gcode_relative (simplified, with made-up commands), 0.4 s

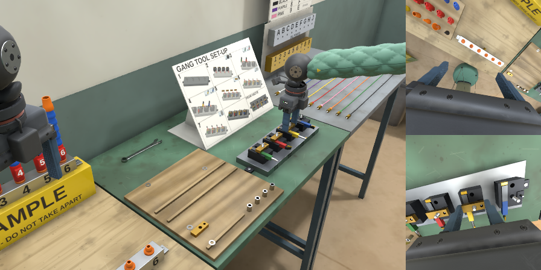R 497 -831 930, 0 0 -100, -30 -95 0, 49. L 744 6 1207, 0 0 -100, 0 -100 0, 110. Camera 350 268 1559, 33 -78 -53, -92 -40 0

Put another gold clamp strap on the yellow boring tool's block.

T1 G91 G1 X0.0 Y-0.5 Z-2.1 A0.0 B0.0 C0.0 S59.1
